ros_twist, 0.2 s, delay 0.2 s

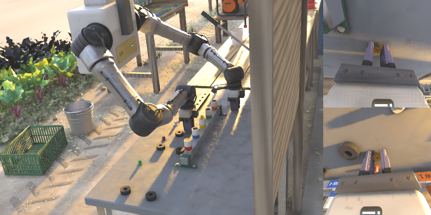R 343 -6 16, 0 0 -100, 5 100 0, 20. L 514 232 15, -1 0 -100, 5 100 0, 20. Camera 855 -1532 837, -35 85 -40, 94 33 -12

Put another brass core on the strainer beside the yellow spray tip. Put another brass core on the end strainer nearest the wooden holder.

right_twist: {linear: {x: 0.029, y: -0.055, z: 0.144}, angular: {x: 0.00, y: 0.00, z: 0.00}}
right_gripper: {position: 0.016}
left_twist: {linear: {x: -0.043, y: -0.055, z: 0.147}, angular: {x: 0.00, y: 0.00, z: 0.00}}
left_gripper: {position: 0.016}
